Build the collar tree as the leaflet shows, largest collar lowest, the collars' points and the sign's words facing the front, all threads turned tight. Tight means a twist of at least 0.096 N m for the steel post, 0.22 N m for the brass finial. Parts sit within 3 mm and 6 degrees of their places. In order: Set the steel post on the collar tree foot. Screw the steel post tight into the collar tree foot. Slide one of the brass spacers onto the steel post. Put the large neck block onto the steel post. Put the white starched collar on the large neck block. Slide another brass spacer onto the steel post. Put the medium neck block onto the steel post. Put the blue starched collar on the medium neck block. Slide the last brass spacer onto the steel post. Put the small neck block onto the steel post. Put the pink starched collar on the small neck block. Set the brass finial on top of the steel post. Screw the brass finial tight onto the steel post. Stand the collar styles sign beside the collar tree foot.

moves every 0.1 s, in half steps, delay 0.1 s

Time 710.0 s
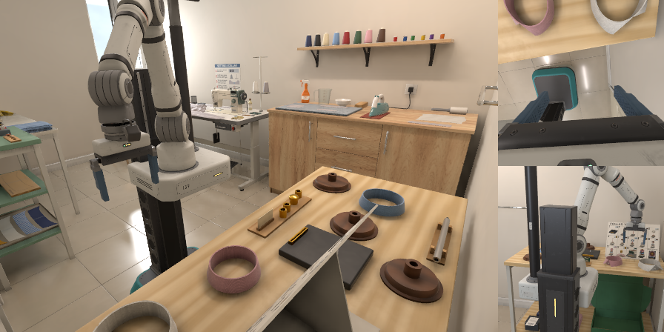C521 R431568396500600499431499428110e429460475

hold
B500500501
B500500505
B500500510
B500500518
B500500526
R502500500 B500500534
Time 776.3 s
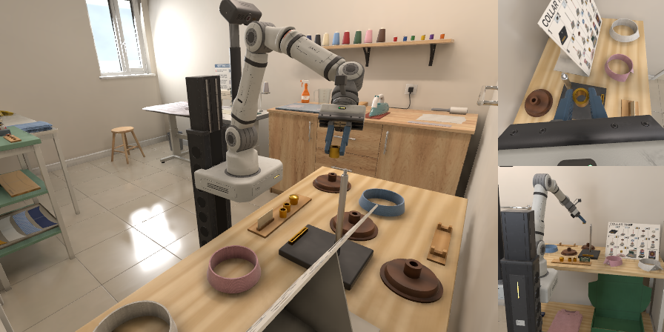C521 R554552409470571436409500542025e513481514

R509486427
R507508454500498500500
R504524476
R503520490
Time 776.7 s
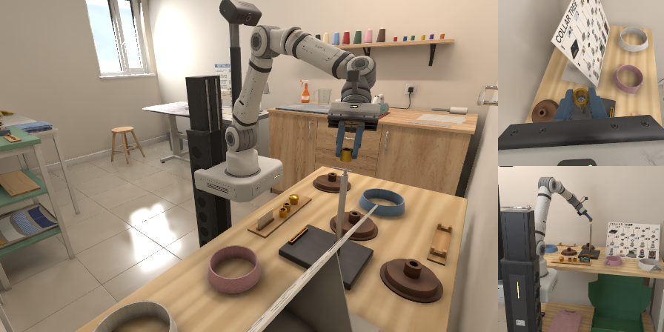C521 R556550395471571436409500541025e518485504

hold
hold
hold
R498512500
R496524500
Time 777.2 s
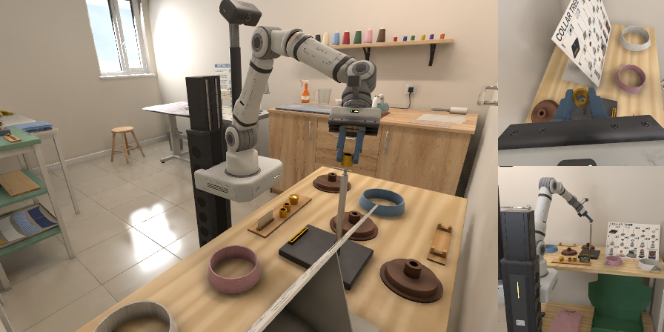C521 R556552395471571436409500541025e519486503

R496532500
R498532500
R500532500
R500534500
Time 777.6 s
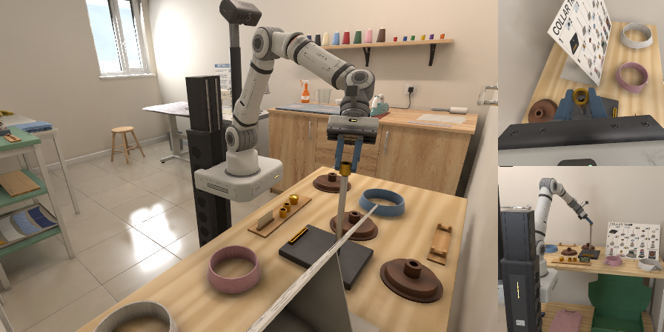C521 R555558394471571436409500541025e520486501

R500552502
R500574502
R500592500
R498598502
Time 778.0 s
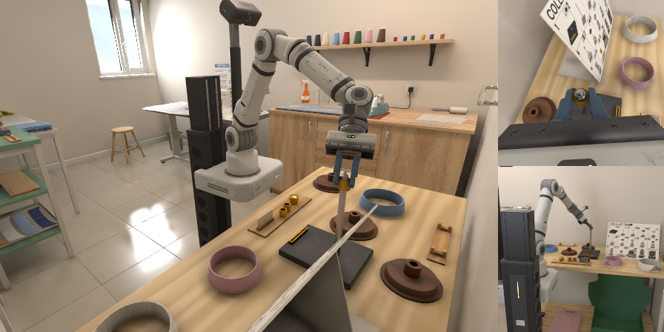C521 R555569394471571436409500541025e522488498

R498600502
R498602502
R498604502500500500500
R498600502
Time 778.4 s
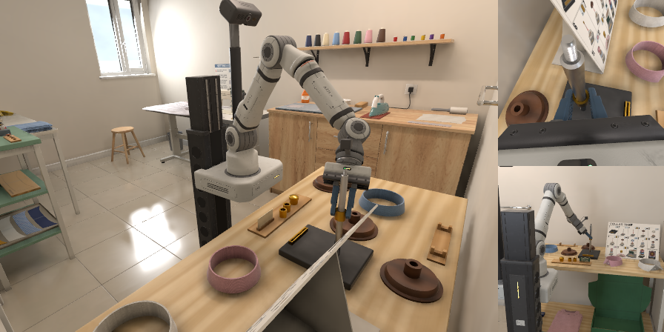C521 R556591394471571435409500541025e528494491

R498592504
R498578504
R498556504
R498534504
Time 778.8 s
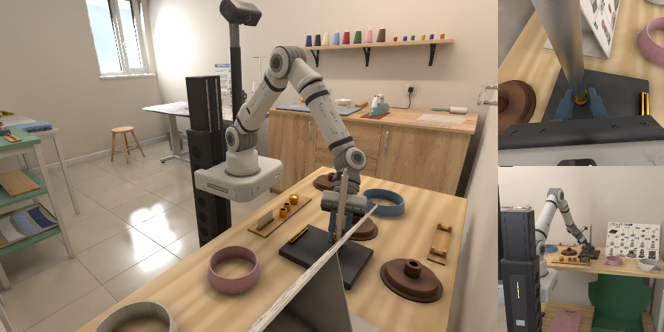C521 R556610394472570435409501540025e534502483

R498516504
hold
hold
R500498500500500500500
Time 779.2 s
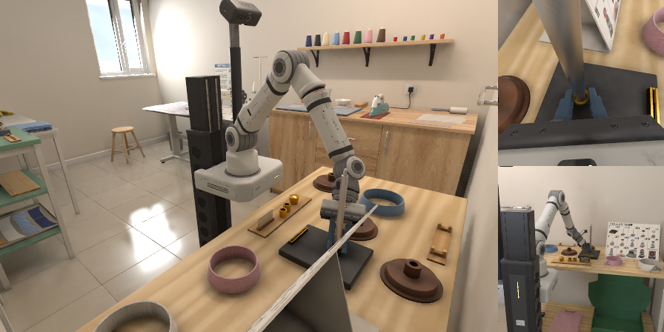C521 R556615394472570435409501540025e535505481

hold
hold
hold
R500500500500500500512
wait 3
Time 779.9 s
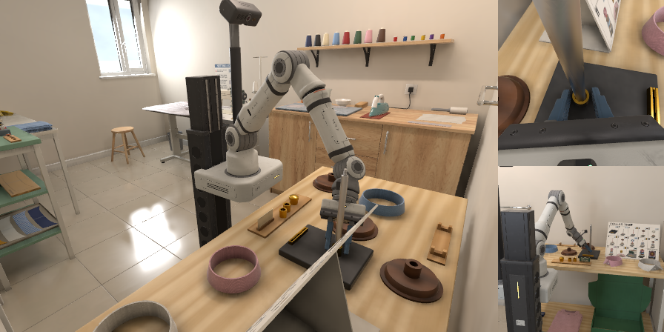C521 R556615394472570435409501540037e535505481

R501492506
R506478521502500500500
R512464537
R519454554
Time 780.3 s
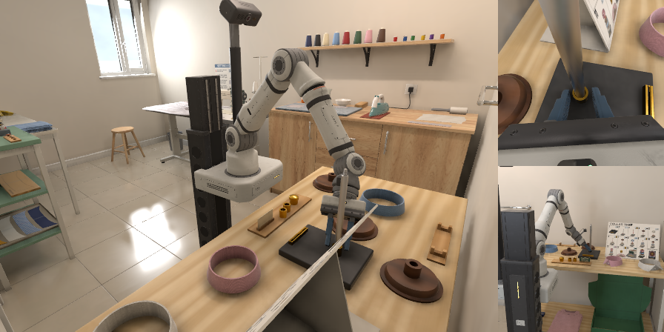C521 R557612397472571435409500540037e535503483

R525454571500498500510
R527462589502496500500
R528474605502494500500
R529480613502494500500
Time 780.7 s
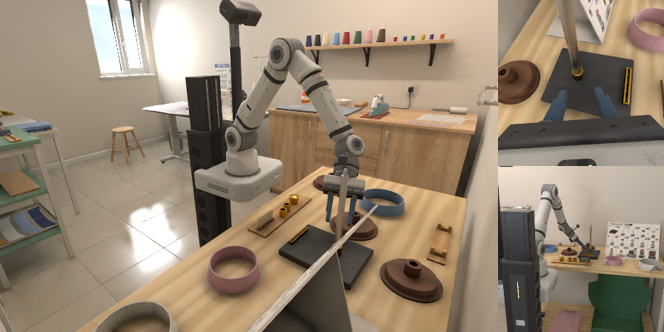C521 R562603414473571435408500538047e533495494

R530482620502494500500
R530486620502496498500
R530490620502496498500
R530492620502494498500
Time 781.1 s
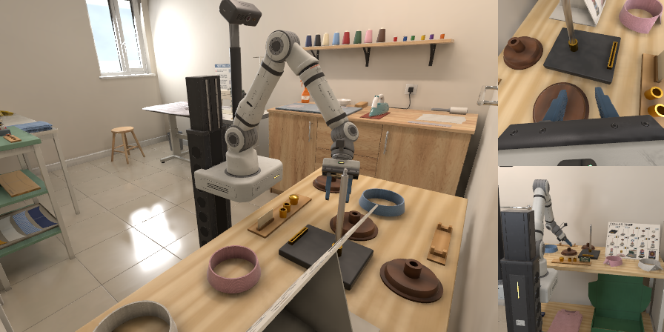C521 R568600439477572435406501534047e532488509

R530494622500494498500
R530498622500492500500
R532502620500490500500
R532506620500490500500
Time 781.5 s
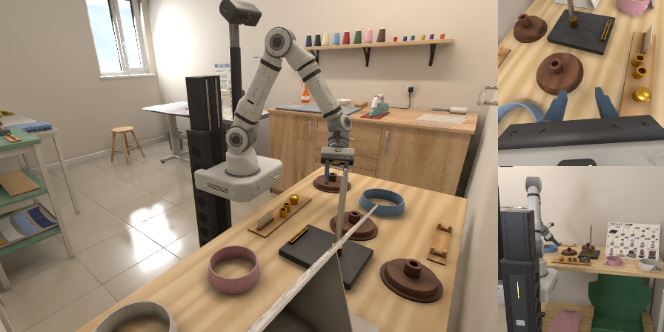C521 R574599464481572433404501529047e532485522

R532508622500488500500
R532512620500484502500
R531514616500482502500
R531516610500482502500
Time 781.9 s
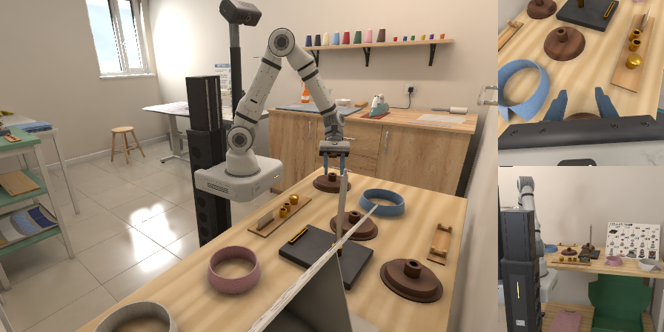C521 R581601490487571431402501519047e534484533

R529514595500484500500
R521510570500486500500
R512508543500490500500
R506504519
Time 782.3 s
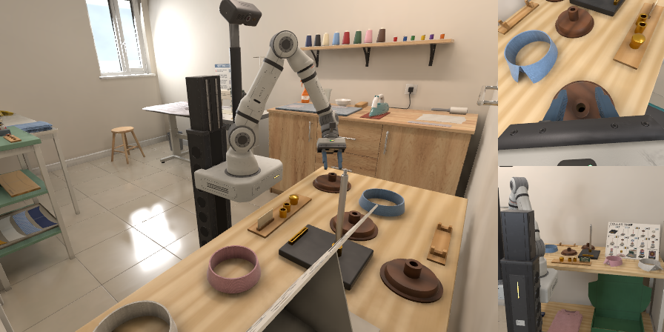C521 R585603508495571429400500508047e537486542

hold
hold
R500500500
R500506500
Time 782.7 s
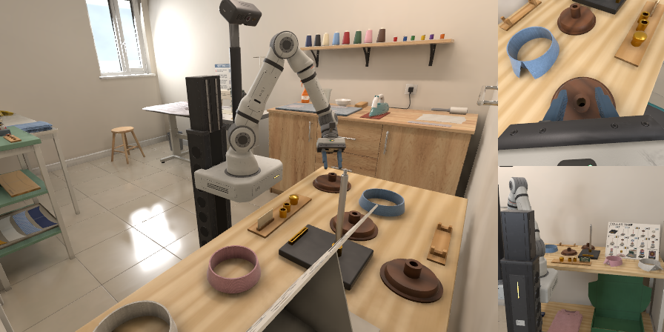C521 R586604509496571429400500507047e537486544

R502520500
R502532500
R502540500
R500540500
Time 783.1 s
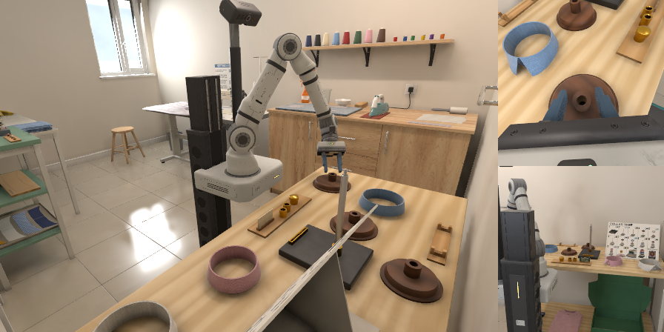C521 R586609509496571429400500507047e540488544

R500532500
R498520500
R498508500
R500502500
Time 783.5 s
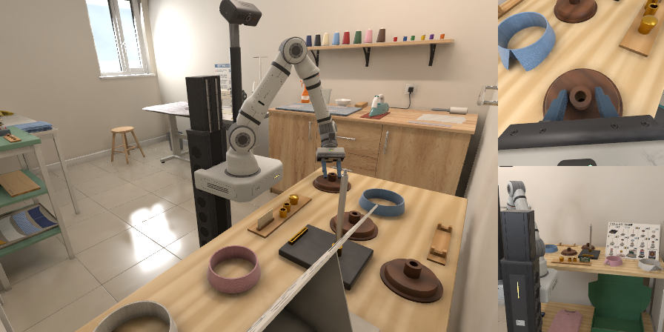C521 R586614509495571429400500507047e546491545

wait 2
R500500500500500502460
R500500500500500502460
R500500500500500500460
R500498500500500500461
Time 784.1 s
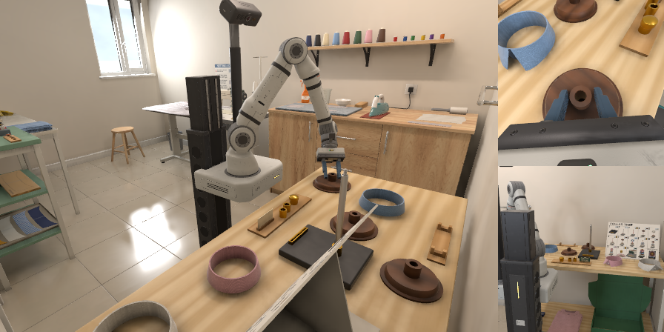C521 R586615509495571429400500507039e547492545

hold
R500500500500500500500
R498492500
R498470498
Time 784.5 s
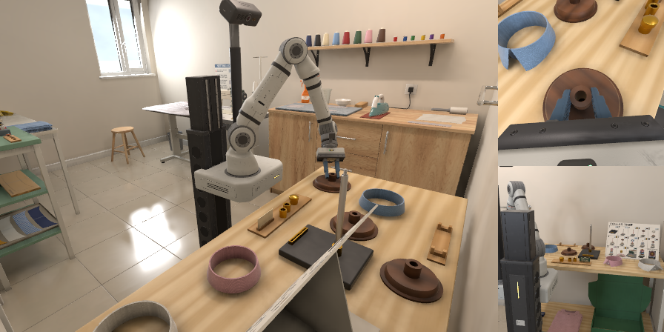C521 R586615509495571429400500507033e546492545

R497450490500502498500
R493442471500506496500
R487438448501510494500
R481428426503514492500
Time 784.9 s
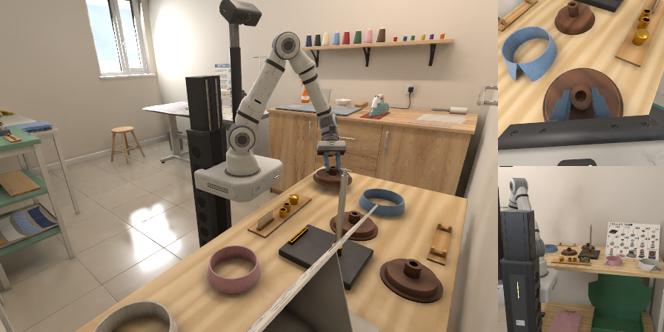C521 R585605505495571430400502509033e539487542

R475420411503518490500
R473416405501518490500
R476414403499514492500
R474414403499512494500
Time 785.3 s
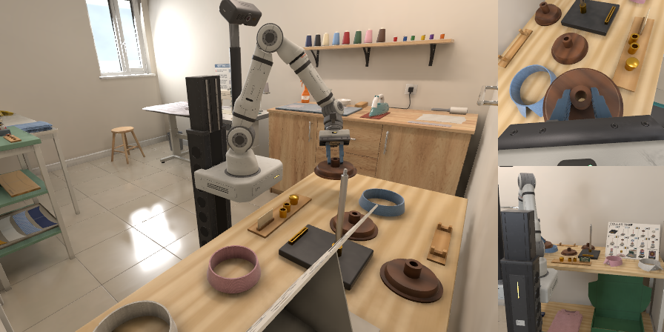C521 R580588486491573433403508521033e523480535

R474414403499512494500
R476414403498510496500
R476414403496508498500
R474414401496508500500
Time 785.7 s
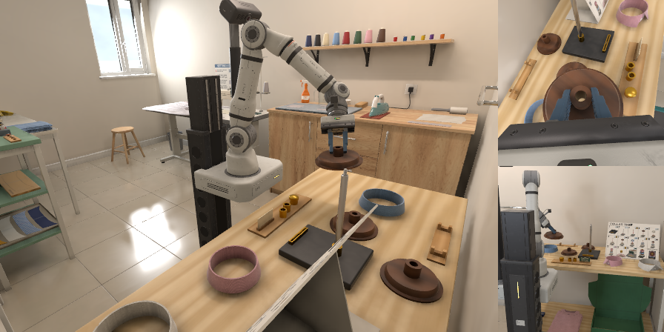C521 R575570465489574433405512529033e510477532

R476414401496506500500
R476416399496504502500
R472422397496504504500
R471428391497504506500
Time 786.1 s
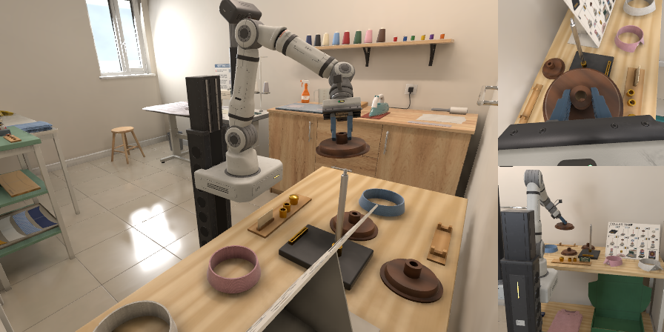C521 R569553444486572432406512533033e505476530

R471438387497504508500
R470450382497506508500
R468464378499506508500
R468480376501506510500
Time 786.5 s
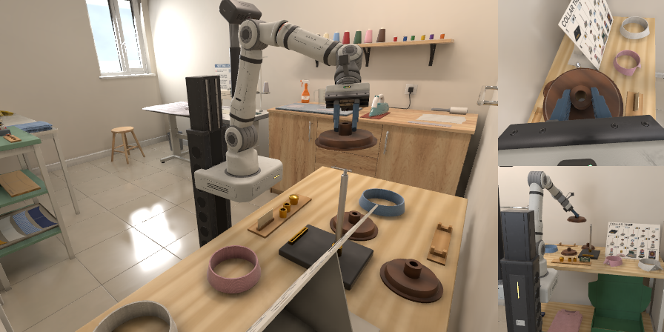C521 R562540420479571433407508536033e508478523

R469496384501506510500
R475510405501506508500
R483522432501504506500
R490536461
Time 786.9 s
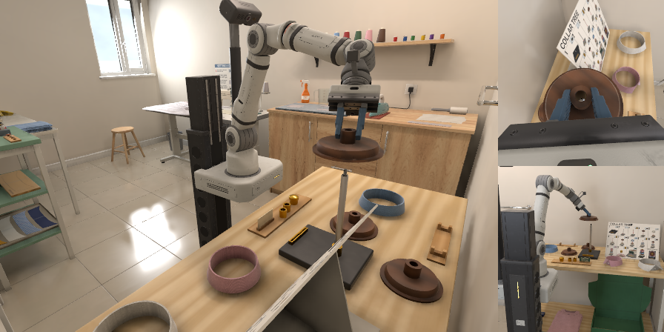C521 R556540398472571435409501541033e515482509

R496540481
hold
R502506500502500500500
hold
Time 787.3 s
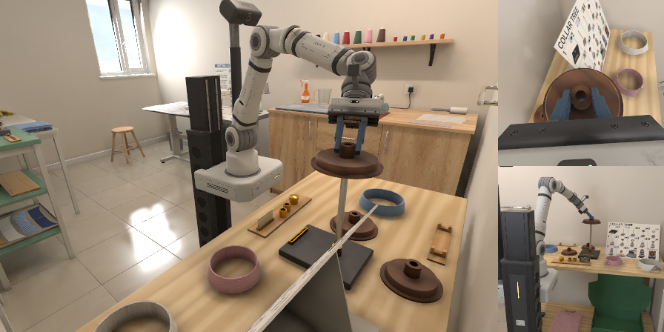C521 R555546394471570435409500541033e518485504

hold
R500508500
R500520500
R500528500
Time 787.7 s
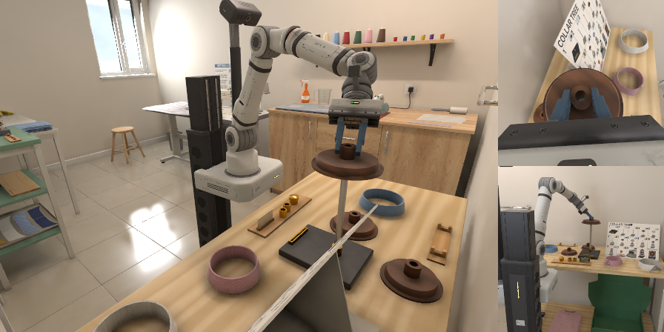C521 R555548394471571436409500541033e518485503

R500530502
R500528502
R500530502
R500544500
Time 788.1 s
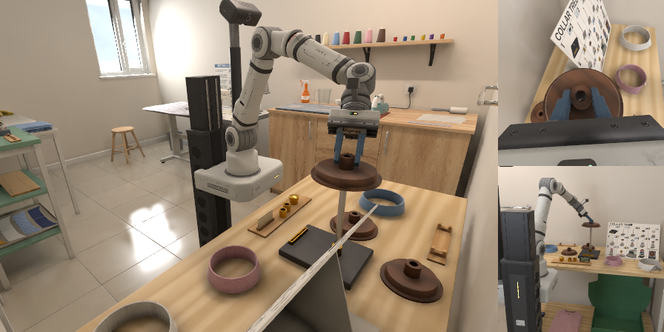C521 R556554394471571436409500541033e519486502

R500558500
R500574500
R500588502
R500596502
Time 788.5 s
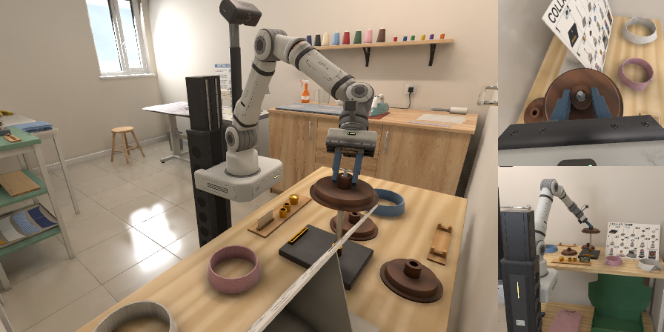C521 R556568394471571436409500541033e521488499

R500596502
R498594502
R498590502
R498582502
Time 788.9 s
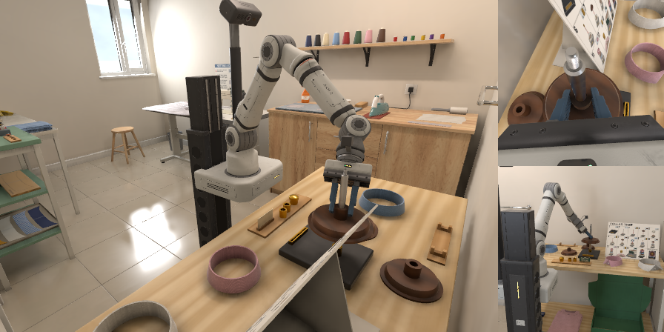C521 R556589394471571436409500541033e526493493

R500568502
R500548502
R500528502
R500510502
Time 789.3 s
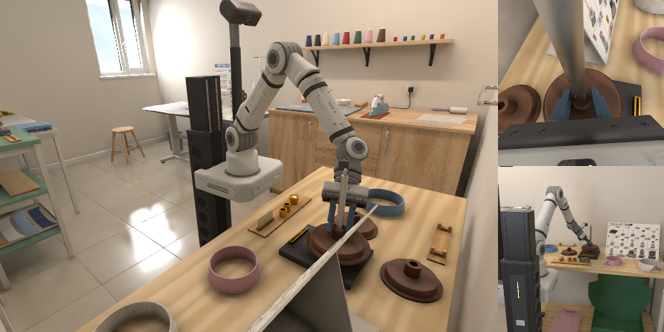C521 R556602394471571436409500541033e531498487

hold
hold
R498500502500500500512
hold
hold
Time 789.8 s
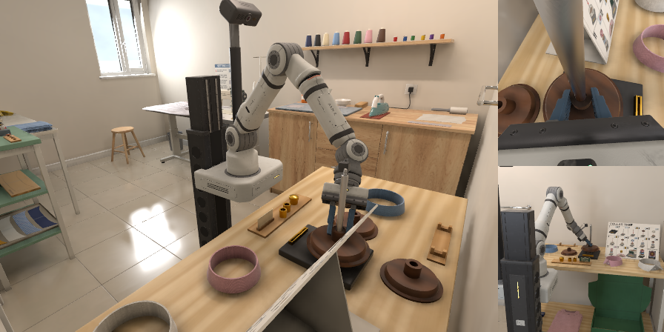C521 R556603394471571435409500541033e531499486

hold
R502496502
R507482515
R513466529
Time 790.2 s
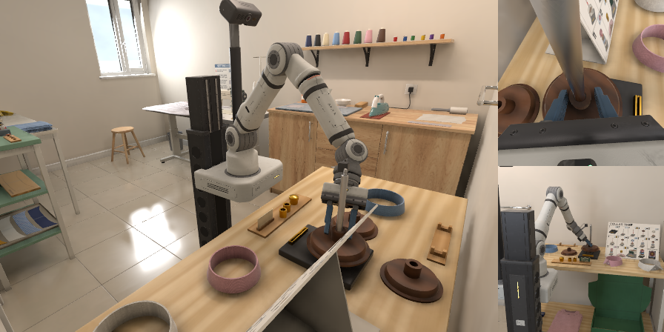C521 R556602394471571435409500541045e531499486

R516450544
R511444551500500500481
R491444549
R466450541
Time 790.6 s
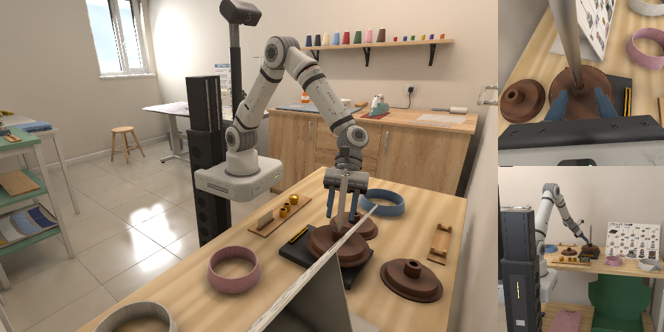C521 R558593403471571435409500541044e529493495

R441460524502504498500
R425468507503512492500
R415484485502532478500
R411498469503552466500
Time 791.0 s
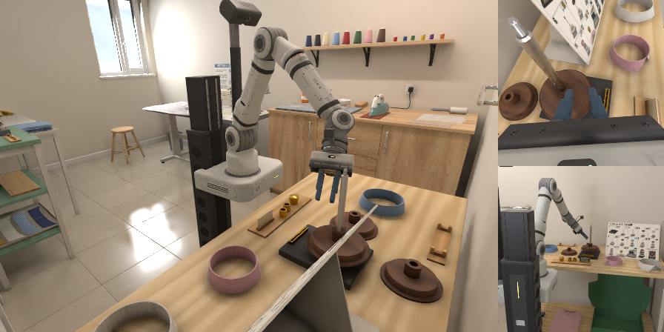C521 R547584408471572437410502544026e519486503

R414510457504562458500
R420514452502564456500
R425518448500564458500
R429522447498564458500
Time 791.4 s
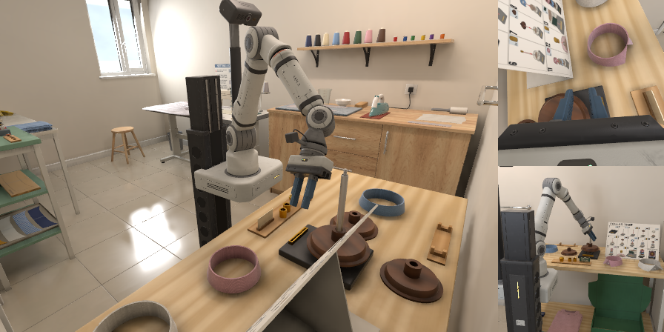C521 R529585400470582451439523576026e512486497

R433524445498564456500
R433522443496564455500
R436522441496562455500
R435524443496562457500
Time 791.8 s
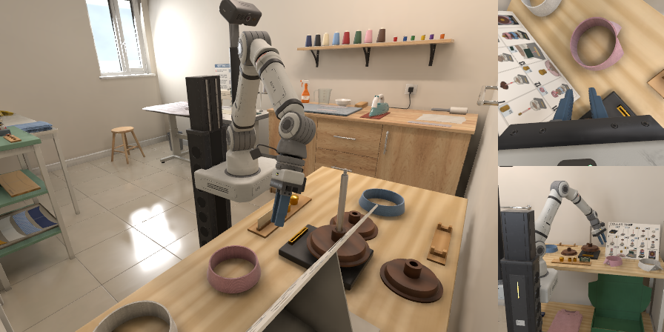C521 R515590388478591464490535593026e506491486

R436522441494562457500
R436522439492562455500
R436522437492562455500
R432522437492562455500
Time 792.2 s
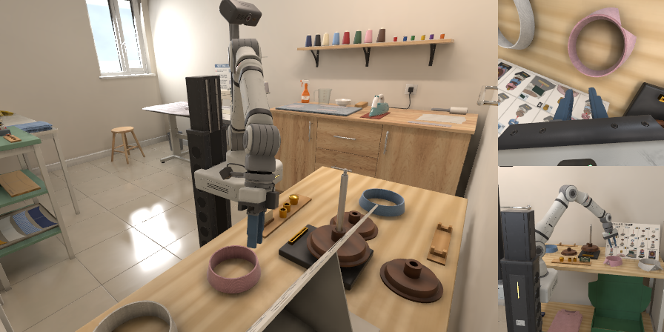C521 R501595375493594467544532584026e498497476

R430522433490562455500
R425522428488562457500
R419524422488560457500
R416526419486558456500
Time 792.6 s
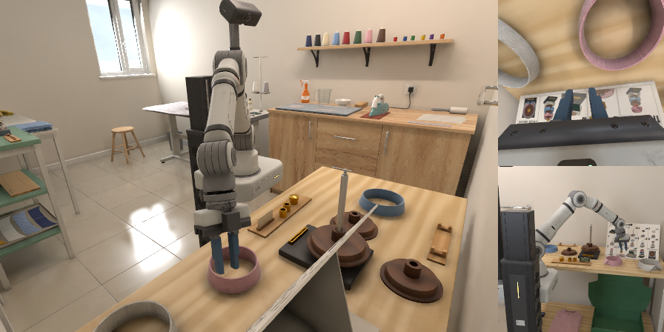C521 R486600361509592461584514552026e487505466

R415526421486552462500
R423522428487542471500
R441516444488528481500
R462510462491516489500
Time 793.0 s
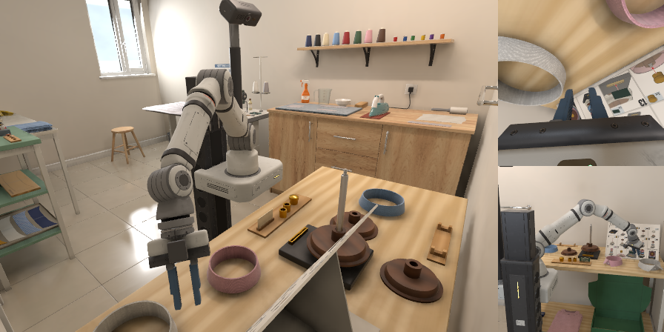C521 R469605344517584449598491517026e476518457

R482504482494508495500
hold
hold
hold
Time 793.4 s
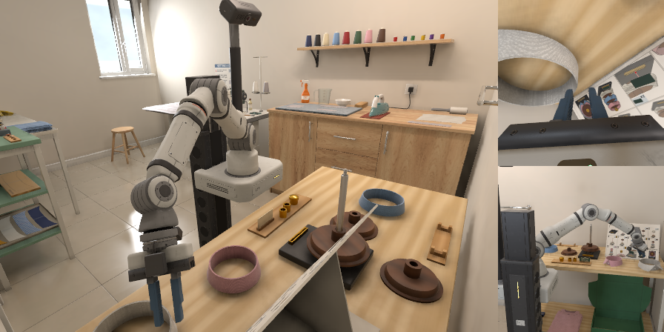C521 R464606339517581444599486510026e473522455

hold
hold
R498520500
R496540500
R498546500
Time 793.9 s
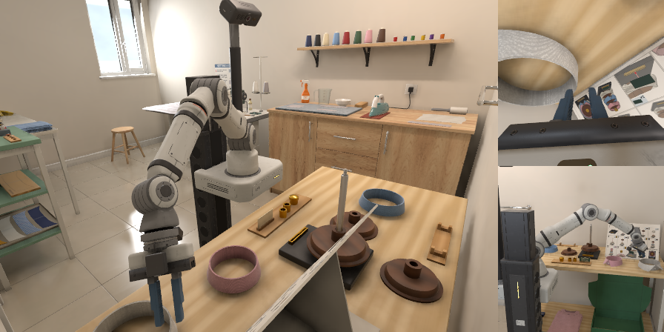C521 R464607339517581444599486510026e473523454

R500534500
R500518500
R500508502
hold
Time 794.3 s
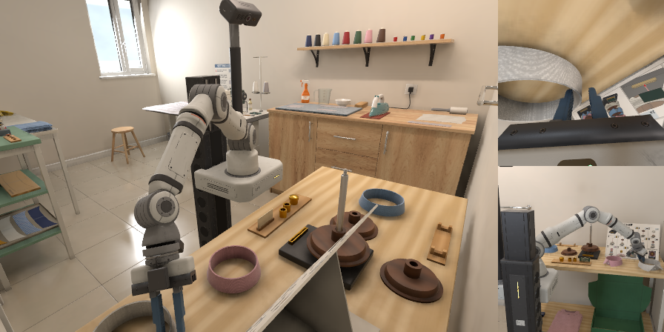C521 R463615339517581444599486510026e472526452

hold
R500500500500500500474
hold
hold
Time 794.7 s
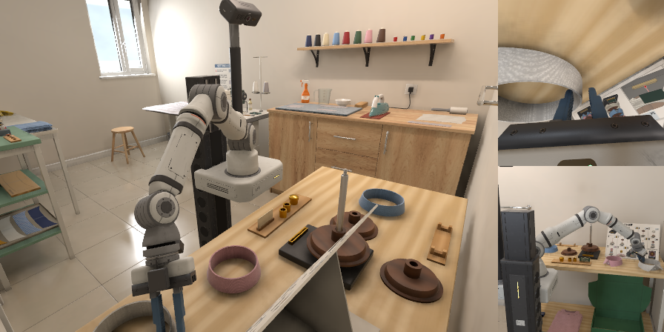C521 R463615339517581444599486510026e472526452

hold
hold
hold
R500496500
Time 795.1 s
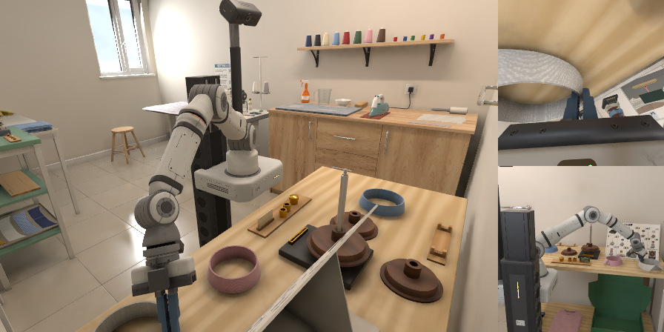C521 R463615339517581444599486510006e472526452

R500478500
R504458502500496502500
R515448512499482512500
R530452519496466522500
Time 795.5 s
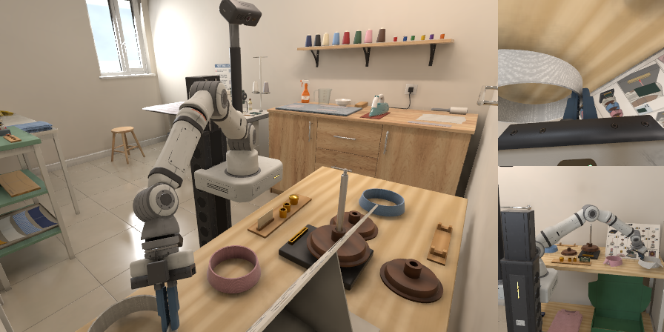C521 R464610340517581444598488512006e472524454

R540456526493450531500
R543458530492440537500
R543458530492434541500
R541462528490434541500
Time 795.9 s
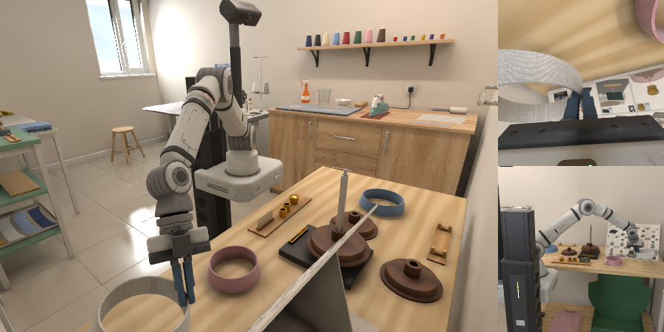C521 R472600345518582446587513548006e477515459

R536466526490434541500
R536468524490434541500
R534468523490434541500
R532470523490434539500
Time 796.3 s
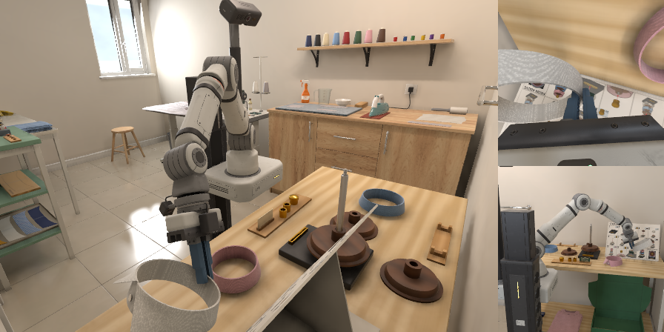C521 R480593351517584448547539579006e481508464

R530470521488434539500
R530472519488434539500
R530470521488434539500
R530472521490434539500
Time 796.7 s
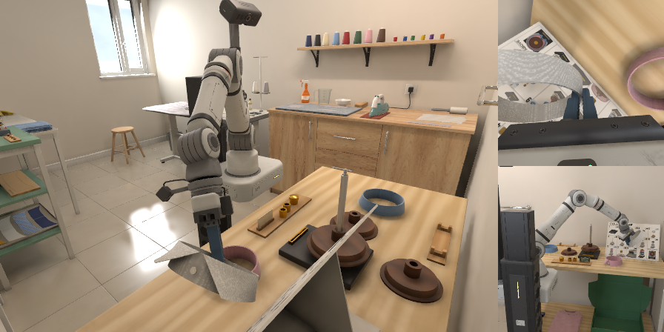C521 R487587356517584449492553585006e485502469

R528472519488434539500
R526474519488434541500
R528474519488434539500
R528474519488434539500
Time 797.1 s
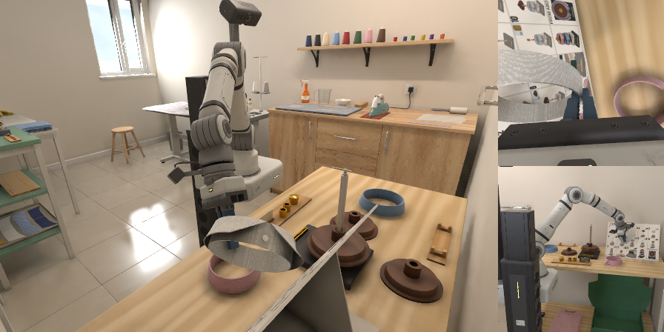C521 R493581360516585450439549563006e488498474

R526476519490434539500
R526474519488432539500
R526474519488432539500
R526474517488434539500
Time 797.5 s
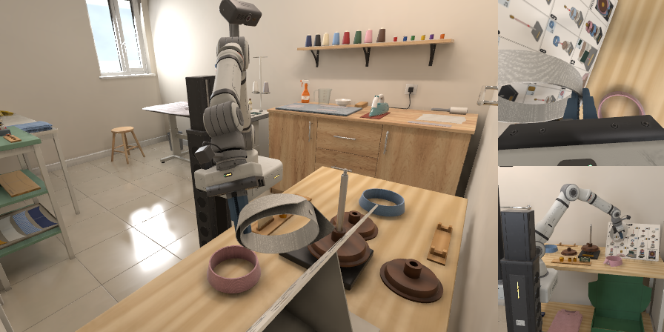C521 R498576364516585450406529520006e490494479

R526474517488434539500
R528474517488434539500
R526474519488434539500
R526474519488434539500
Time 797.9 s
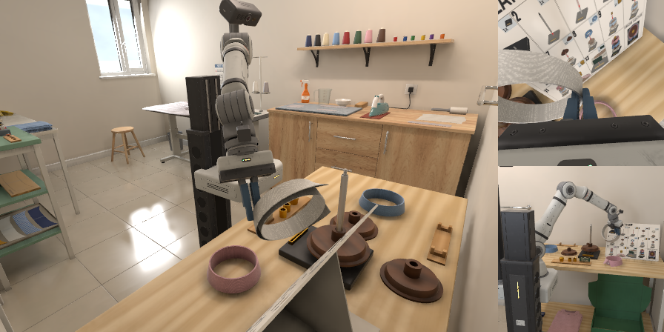C521 R504571368515585450404500471006e493491484

R526474519488434539500
R526474519488434539500
R528474519488434539500
R528474519488434539500
